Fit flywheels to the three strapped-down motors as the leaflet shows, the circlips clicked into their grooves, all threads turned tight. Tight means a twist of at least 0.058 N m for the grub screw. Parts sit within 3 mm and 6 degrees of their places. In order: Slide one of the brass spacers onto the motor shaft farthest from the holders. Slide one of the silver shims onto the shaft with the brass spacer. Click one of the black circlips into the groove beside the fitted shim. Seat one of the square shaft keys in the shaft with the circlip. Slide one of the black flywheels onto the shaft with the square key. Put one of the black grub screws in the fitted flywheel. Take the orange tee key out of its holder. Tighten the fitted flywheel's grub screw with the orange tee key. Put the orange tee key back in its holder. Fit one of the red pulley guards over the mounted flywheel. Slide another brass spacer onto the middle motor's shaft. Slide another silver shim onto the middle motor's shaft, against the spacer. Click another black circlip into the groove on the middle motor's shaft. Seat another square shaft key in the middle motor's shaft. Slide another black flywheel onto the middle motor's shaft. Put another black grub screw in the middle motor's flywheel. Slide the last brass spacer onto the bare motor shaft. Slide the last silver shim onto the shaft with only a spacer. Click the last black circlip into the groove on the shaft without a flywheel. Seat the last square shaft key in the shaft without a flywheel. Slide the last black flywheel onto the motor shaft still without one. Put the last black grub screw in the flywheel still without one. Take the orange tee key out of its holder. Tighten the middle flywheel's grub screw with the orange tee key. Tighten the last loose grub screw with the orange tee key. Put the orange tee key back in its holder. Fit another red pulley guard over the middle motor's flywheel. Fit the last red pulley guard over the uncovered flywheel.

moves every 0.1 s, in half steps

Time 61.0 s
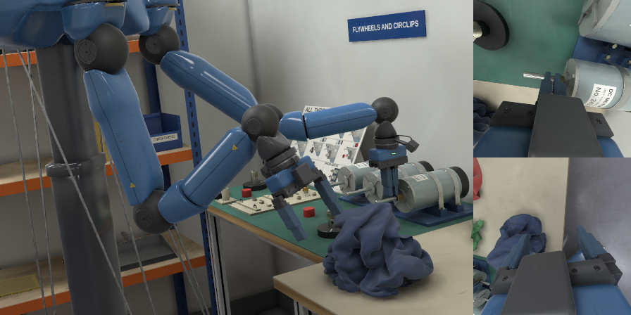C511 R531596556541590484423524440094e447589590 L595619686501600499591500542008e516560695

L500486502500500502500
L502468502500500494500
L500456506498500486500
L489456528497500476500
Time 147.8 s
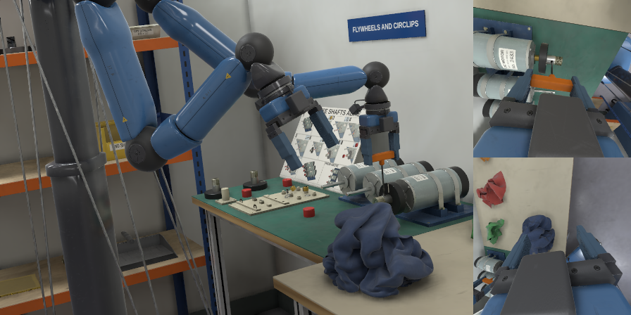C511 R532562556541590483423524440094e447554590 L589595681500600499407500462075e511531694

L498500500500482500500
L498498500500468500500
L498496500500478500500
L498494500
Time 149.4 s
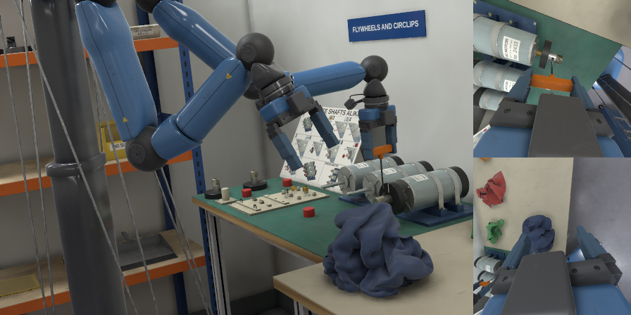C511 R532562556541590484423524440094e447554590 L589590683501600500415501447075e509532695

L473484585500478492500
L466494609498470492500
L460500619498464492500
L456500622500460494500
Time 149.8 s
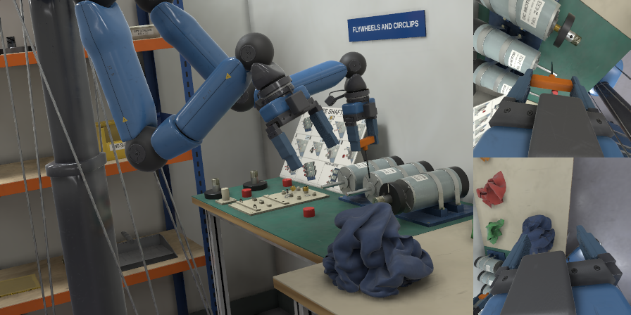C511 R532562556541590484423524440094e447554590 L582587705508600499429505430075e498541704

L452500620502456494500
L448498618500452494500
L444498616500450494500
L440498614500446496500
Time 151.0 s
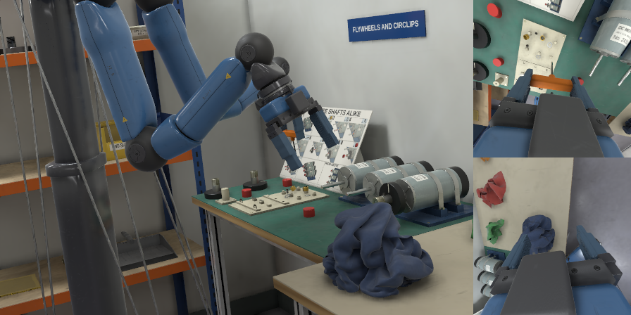C511 R532562556541590484423524440094e447554590 L536587778511599508561500421075e471551723

L401508583494414500500
L398512575492414500500
L396514570490412500500
L396520562490412502500
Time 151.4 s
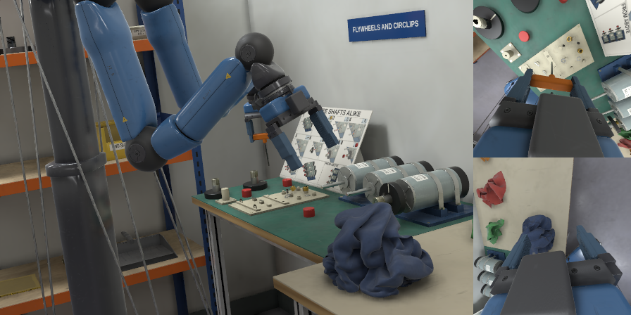C511 R532562556541590484423524440094e447554590 L513590795506600507597496477075e465551728

L398526555490414504500
L411528545492426504500
L429530532494440502500
L455532520494460502500
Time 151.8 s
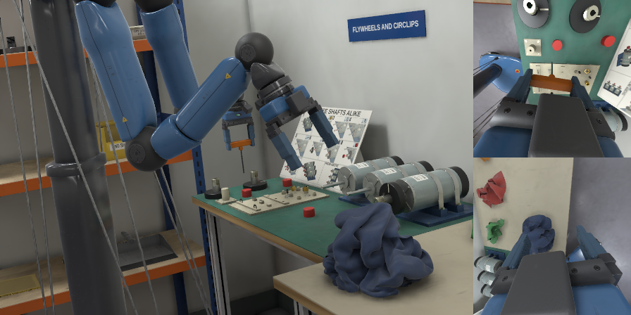C511 R532561556541590483423524440094e447554590 L493596805501600502594498534075e461550732

L474528511496478502500
L488520504500490502500
L496516500
L500510500500500500500
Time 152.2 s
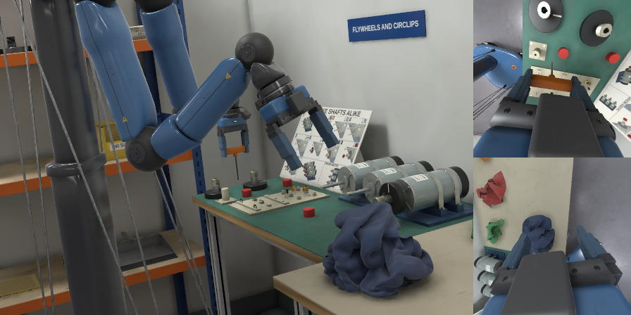C511 R532562556541590483423524440094e447554590 L490601807500600501590500544075e460550733

L500504500
L500502500
hold
hold
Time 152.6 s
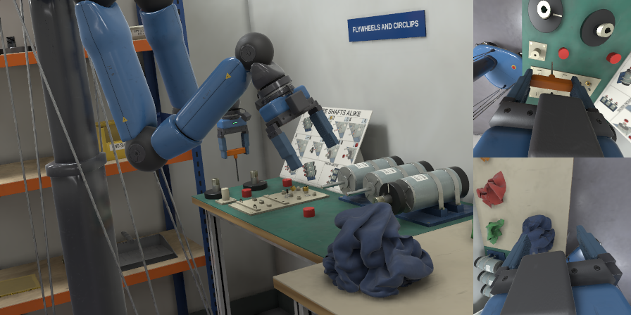C511 R532562556541590483423524440094e447554590 L490602807500600500590500544075e460550733

hold
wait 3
L484500495
L468502489
L457504485
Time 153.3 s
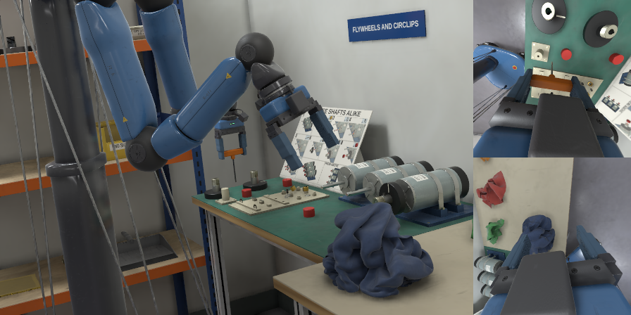C511 R532562556541590483423524440094e447554590 L486603806500600500590500544075e459551731

L455504483
L459504485
L468506489
L482508495
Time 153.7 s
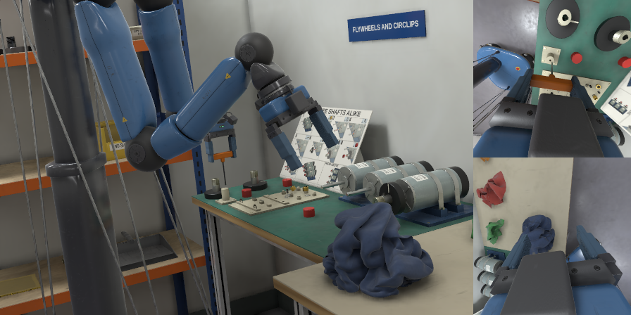C511 R532562556541590483423524440094e447554590 L477604803500600500590500544075e455553726

L496512498
L500516500
L500516500
L500510498
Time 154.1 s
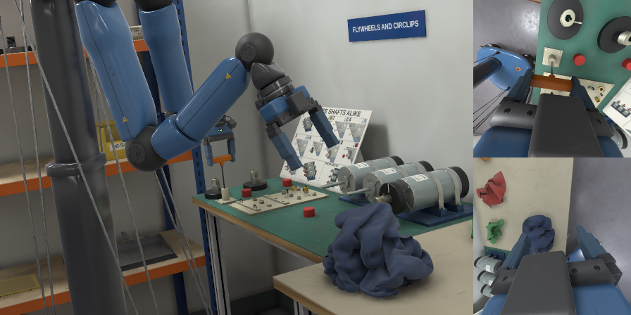C511 R532562556541590483423524440094e447554590 L477607803500600500590500544075e455553726

hold
L500500500
hold
hold
L500516500
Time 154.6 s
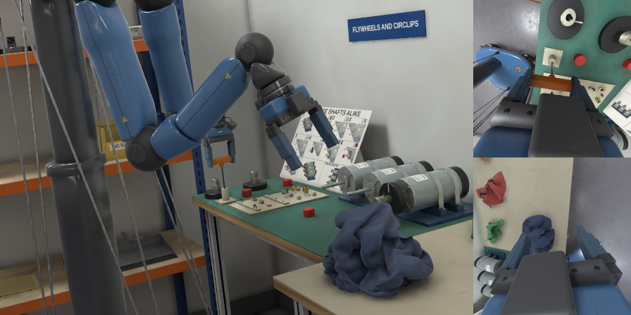C511 R532562556541590483423524440094e447554590 L477608802500600500590500544075e455553725

L500532500
L500536500
L498530500
L498520500
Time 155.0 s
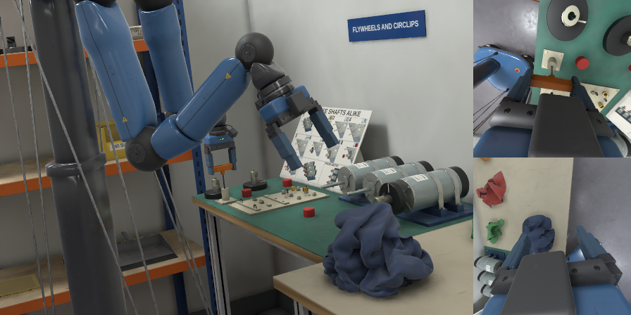C511 R532562556541590483423524440094e447554590 L477615802500600500590500544075e455553725

L500512500500498500519
hold
hold
hold
hold
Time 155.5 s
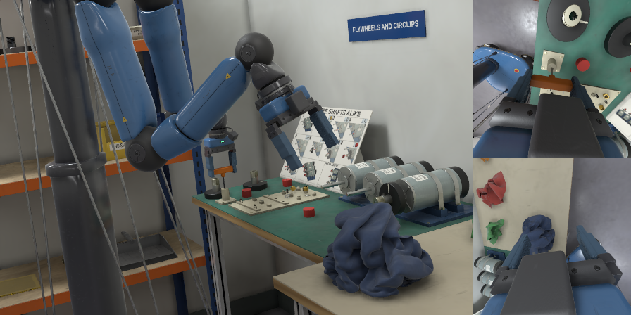C511 R532562556541590483423524440094e447554590 L477617803500600500589500545075e455553726

hold
hold
hold
hold
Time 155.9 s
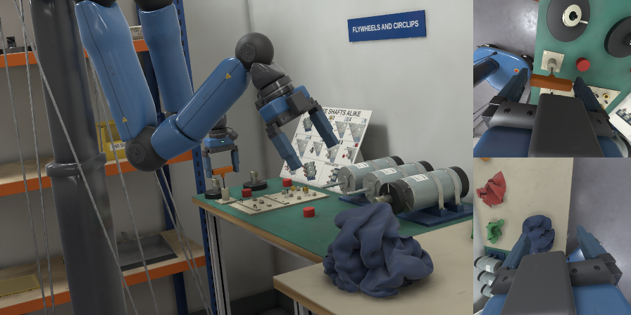C511 R532562556541590483423524440094e447554590 L477616802500600500589500545094e455553726

hold
hold
L500480500
L500458500
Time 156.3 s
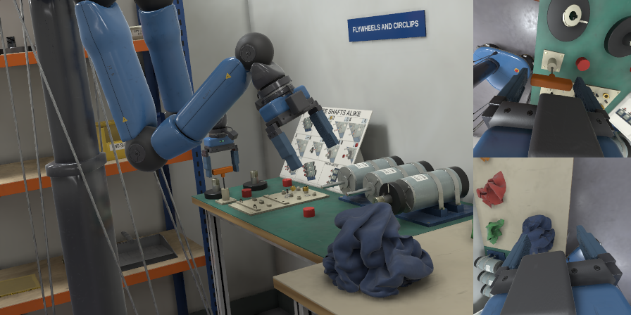C511 R532562556541590483423524440094e447554590 L477615802500600500589500545094e455553726

L502446498504500496500
L510448492508500494500
L531462471510504490500
L556480446507508484460
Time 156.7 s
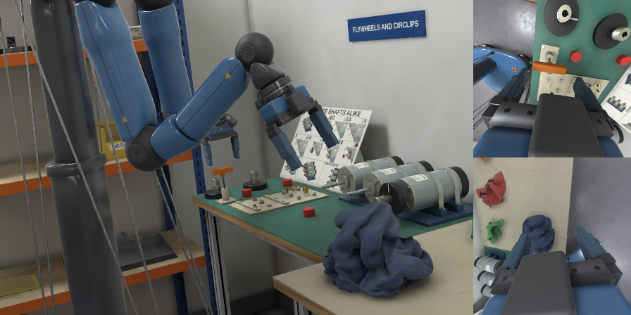C511 R532561556541590483423524440094e447554590 L480604799505600505590493543094e454554720

L574498427499510480460
L583512413491510476460
L587520409485508474500
L587522409481506475500
